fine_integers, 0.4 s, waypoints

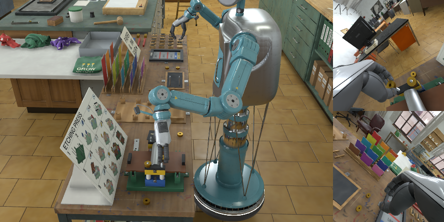R 345 -420 210, 0 0 -100, 100 0 0, 27, tips 14 26 124, 21 68 125, 4 68 125. L 395 679 152, -1 0 -100, 25 -97 0, 17, tips 16 -32 124, 24 -64 125, 6 -64 125. Base. Camera 340 1636 949, 3 -85 -53, -100 -4 0
34482,-42044,21005,-22236,-22158,1,2715,1448,2563,12395,2103,6762,12506,376,6795,12533,39462,67875,15161,31144,3920,-95,1715,1555,-3218,12356,2386,-6437,12461,567,-6429,12459,0,0,0

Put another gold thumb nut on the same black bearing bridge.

34479,-42050,21003,-22235,-22158,2,2737,1460,2551,12397,2098,6721,12504,378,6809,12540,39530,67707,14144,31217,3927,-18,211,1746,-5317,11614,2202,-5254,12074,550,-5358,12040,-1,2,1
